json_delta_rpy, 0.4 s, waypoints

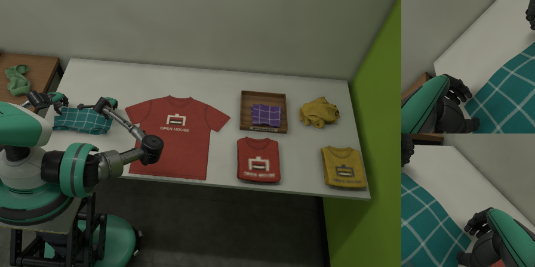R 544 -110 835, 1 1 -100, 98 18 2, 40, tips 15 19 125, 21 74 125, 4 74 126, -13 75 122, -27 77 109. L 548 128 834, 2 -1 -100, -99 17 -2, 39, tips 15 -20 125, 21 -74 125, 4 -74 125, -12 -75 122, -27 -77 109. Base. Camera -512 -664 2262, 57 4 -82, 10 -99 2

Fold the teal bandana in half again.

{"right": {"position": {"x": 0.4, "y": 0.0, "z": -9.2}, "thumb": {"thumb_x": -0.6, "thumb_y": 0.1, "thumb_z": 0.5}, "index": {"index_x": -0.1, "index_y": -0.6, "index_z": 0.7}, "middle": {"middle_x": 0.0, "middle_y": 0.1, "middle_z": 0.0}, "ring": {"ring_x": 0.0, "ring_y": -0.2, "ring_z": 0.0}, "little": {"little_x": 0.0, "little_y": 0.5, "little_z": 0.4}}, "left": {"position": {"x": -0.5, "y": 0.1, "z": -9.6}, "thumb": {"thumb_x": 0.1, "thumb_y": 0.3, "thumb_z": 0.0}, "middle": {"middle_x": 0.0, "middle_y": 0.5, "middle_z": -0.7}, "ring": {"ring_x": 0.0, "ring_y": 0.2, "ring_z": 0.0}, "little": {"little_x": 0.0, "little_y": 0.2, "little_z": 0.0}}}
